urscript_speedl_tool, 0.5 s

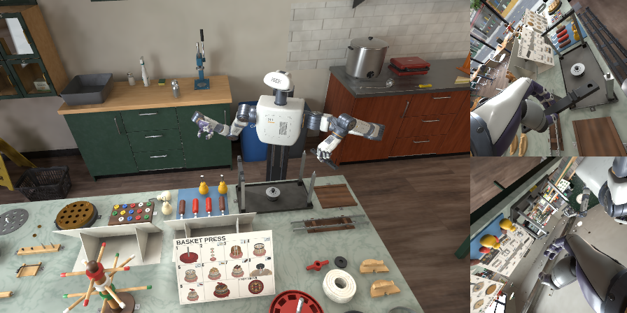R -232 1037 1528, -22 0 -98, 97 2 -22, 36, tips 15 21 124, 24 72 125, 6 72 125, -10 40 66, -21 39 59. L 443 954 1174, 8 100 -2, 91 -6 41, 15, tips 16 -25 124, 24 -55 125, 5 -55 124, -10 -43 56, -22 -42 51. Base. Camera 1274, -2 62 78, 100 3 0

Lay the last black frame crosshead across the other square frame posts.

speedl(in_tool([0.000, 0.000, 0.000, 0.00, 0.00, 0.00]), a=5) # right
rq_move(160) # right
set_thumb([0.000, 0.000, 0.000]) # right
set_index([0.000, 0.000, 0.000]) # right
set_middle([0.000, 0.000, 0.000]) # right
set_ring([0.000, 0.000, 0.000]) # right
set_little([0.000, 0.000, 0.000]) # right
speedl(in_tool([0.086, -0.071, 0.017, 0.12, 0.05, 0.53]), a=5) # left
rq_move(254) # left
set_thumb([0.000, 0.004, 0.002]) # left
set_index([0.000, -0.002, 0.001]) # left
set_middle([-0.001, -0.003, 0.002]) # left
set_ring([0.000, 0.000, 0.000]) # left
set_little([0.000, 0.000, 0.000]) # left
set_base([0.000, 0.000, 0.000])
